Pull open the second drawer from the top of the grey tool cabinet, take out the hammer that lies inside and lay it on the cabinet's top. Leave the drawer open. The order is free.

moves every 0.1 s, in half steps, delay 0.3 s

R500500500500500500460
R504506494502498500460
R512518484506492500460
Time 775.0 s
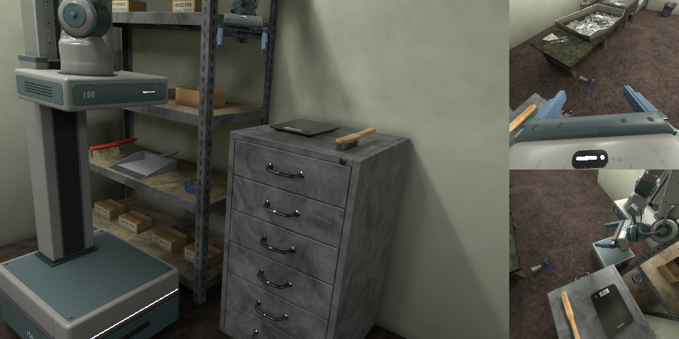C517 R491496528503560420400499495110e429403548

R522536470510486498460
R532550460516480496500
R540562452520474496500
R545570444522472496500
R545576444524470496500
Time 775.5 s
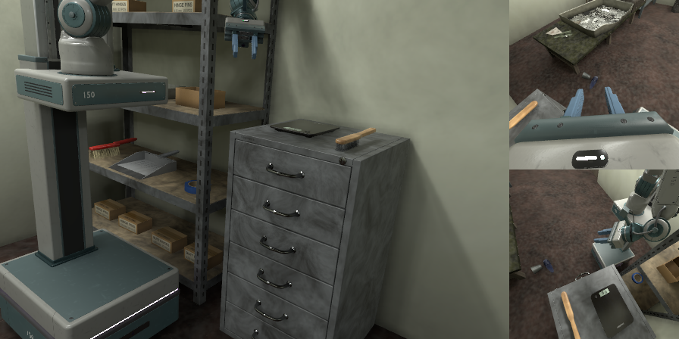C517 R494502524509564423401500488038e430403546

R545578446526470496500
R539578450528470494500
R534580452528470494500
R528582458528472494500
R524582464530474494500
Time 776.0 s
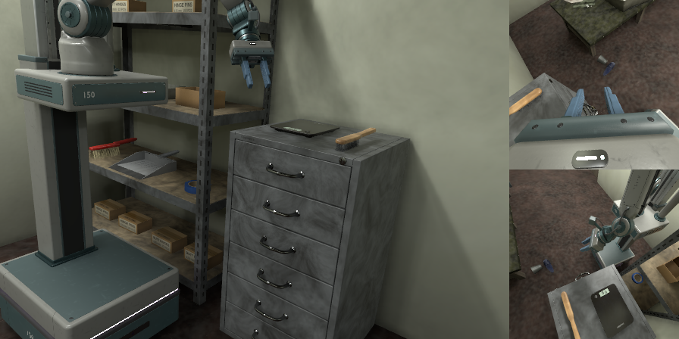C517 R506520510528577443407508464038e433407535

R518582470532476494500
R512582472532478494500
R508584478532478494500
R506584484534478494500
R502584490534478492500
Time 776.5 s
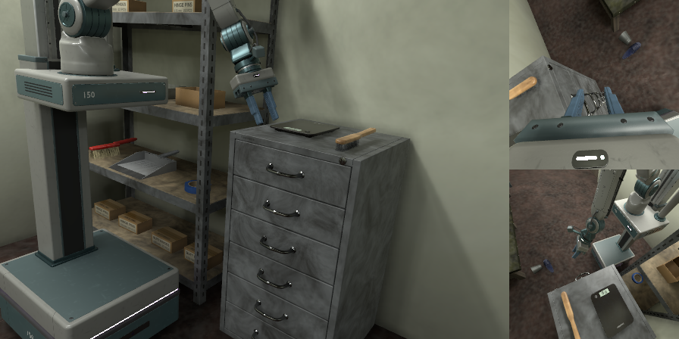C517 R512542500542587473418524448038e438417518

R502586498532478490500
R500588506530478488500
R500590516530476488500
R498590526528474486500
R496592536526474484500
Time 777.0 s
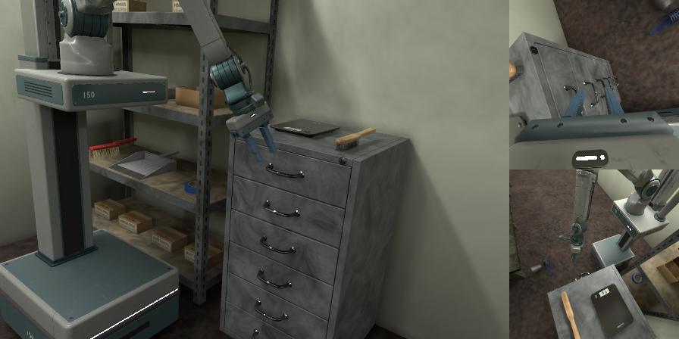C517 R513564497549587508431544443038e436438489

R492588540524478484500
R492580538522480486500
R494564532518482488500
R496546524512486492500
R496526514506492496500e506530504
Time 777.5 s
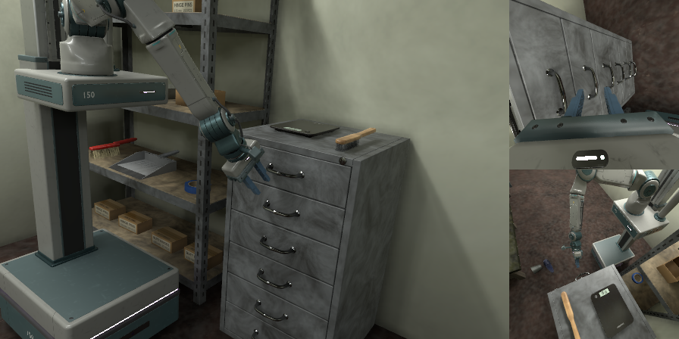C517 R512587505554575539450565443038e429471470

R498510506502498498500e506508504
Re504502502
hold
R500500500500500500497
R506504504500500500497
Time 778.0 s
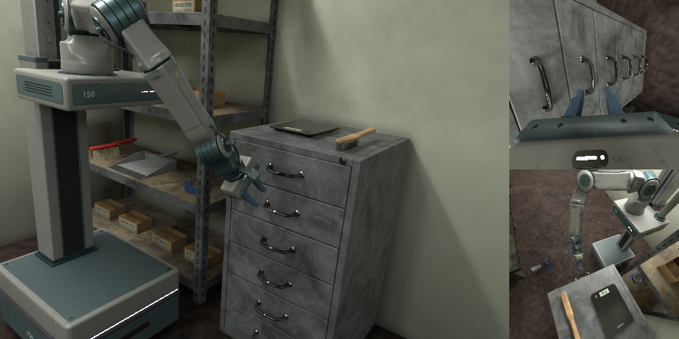C517 R511596510554569549459572444038e428485469

R512514510
R524528520
R534540528
R538544534
R536544532
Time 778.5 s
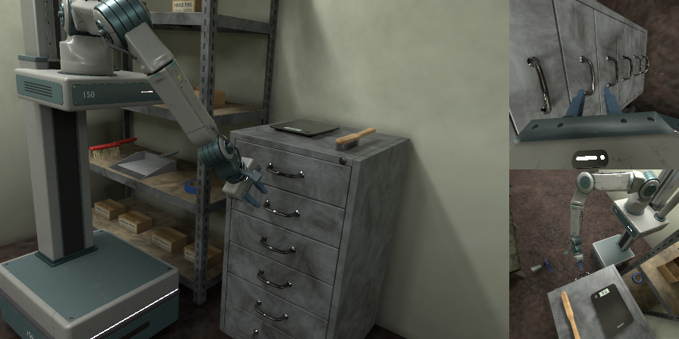C517 R513598511554569549459572444035e430486470

R532540528
R528538526
R524532524
R520526520
R514516512
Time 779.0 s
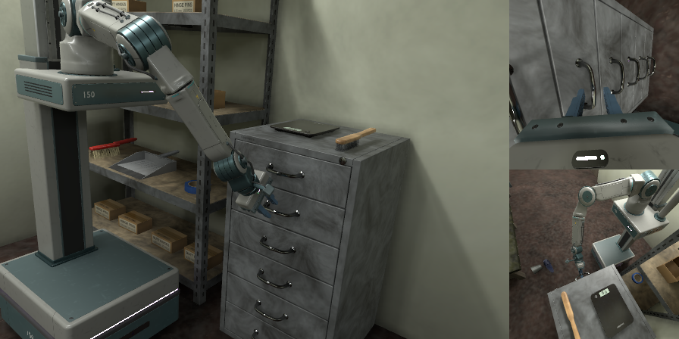C517 R522609519554569549459572444035e438497478

hold
hold
R500500498500500500465
R500500500
hold
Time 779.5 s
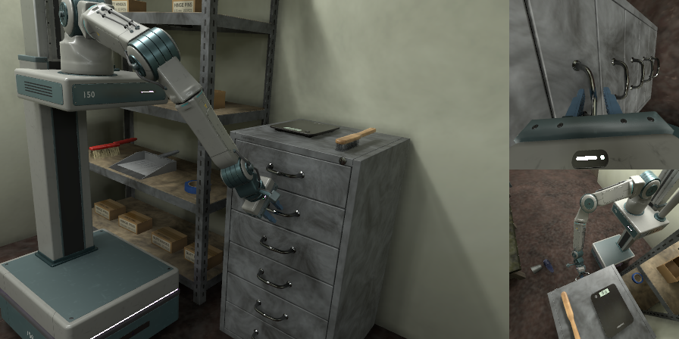C517 R526614523554569549459572444035e442503484

hold
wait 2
R490502488
R480502476
R468502460e470498472
R453502440
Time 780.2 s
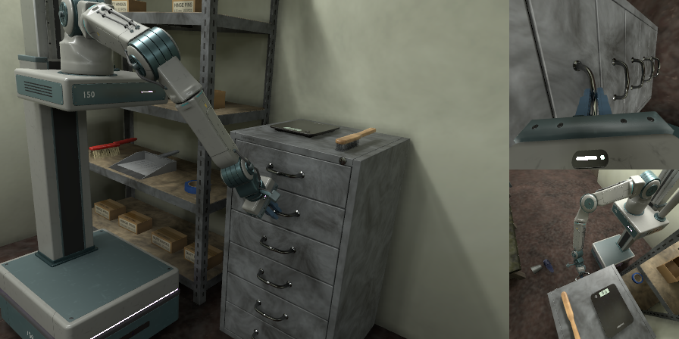C517 R526613523554569549459572444012e442503484

R435502415
R429502407
R433502413
R437502417
R437502417
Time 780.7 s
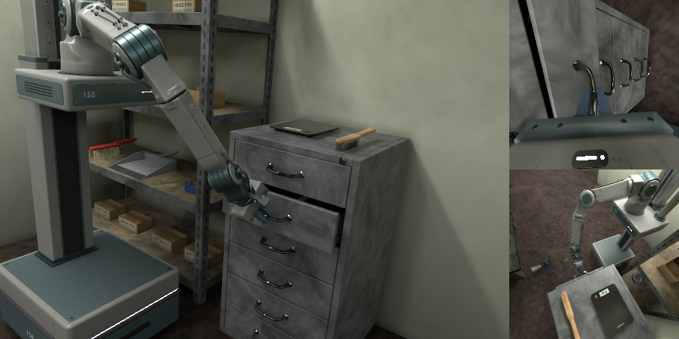C517 R517613510554568549459572445012e436502478

R435502417
R435502415
R433502413
R431502411
R431502411
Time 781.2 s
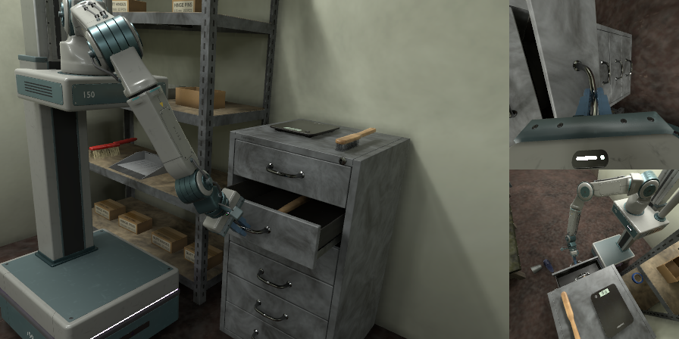C517 R501613489554568549459573445012e425499469

R431502413e472498486
R433502415e478500490
R441502425
R449502435
R457502450
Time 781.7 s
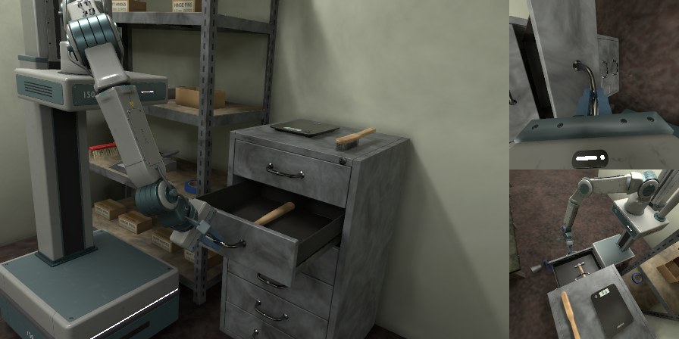C517 R485614468554568549459573445012e417498464

R462502458
R468502466
R474502474
R482502484
hold
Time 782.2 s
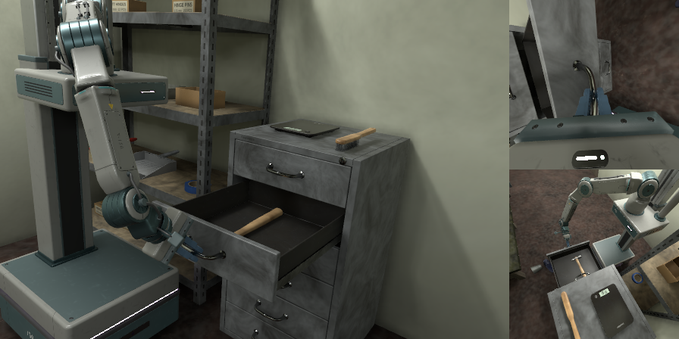C517 R475614454554568549459572445012e412500463

hold
hold
R494502500498500500524
hold
R498498500500500500500
hold
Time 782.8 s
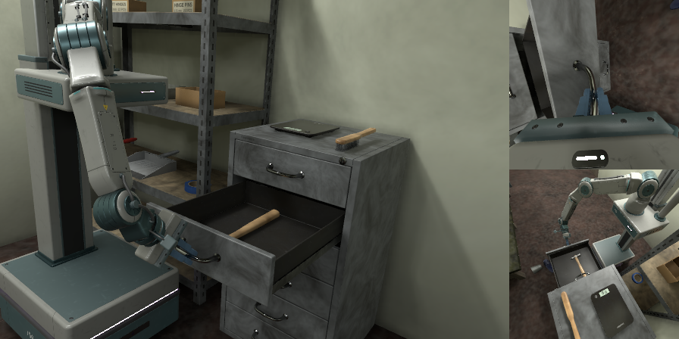C517 R473614451554568549459572445012e411502462

R496494496
R488484488
R484470484496496498514
R482456482492488494500e500458492
R488452488488478492500
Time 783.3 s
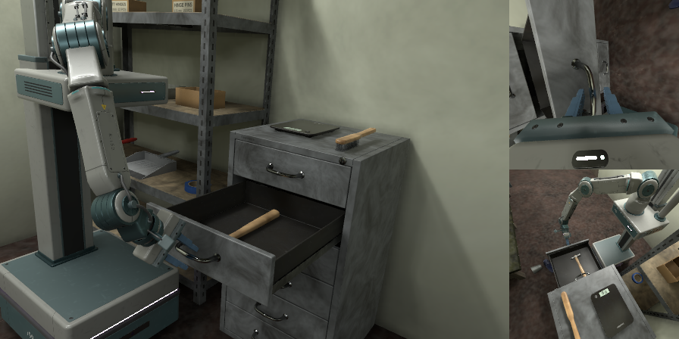C517 R472613451554569549458572445036e410501462

R498458496486472490500
R506464504484468488500
R508466508482468486500e526466506
R510466508482468486500
R512468510482468488500
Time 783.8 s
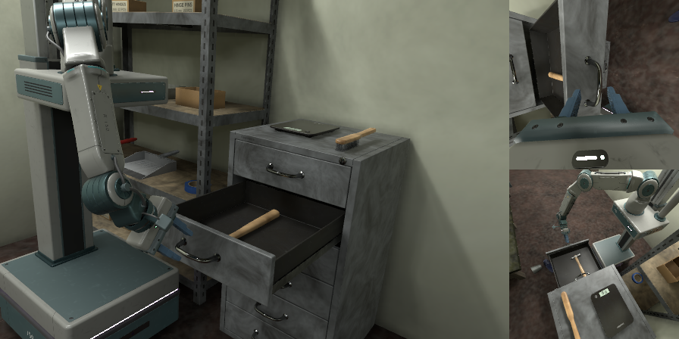C517 R469603447551570551471569434050e410492460

R510470514484468488500
R512470518484468488500
R512472520482470488500e526458514
R514472522482470486500e528458516
R516474526482470486500e520462512
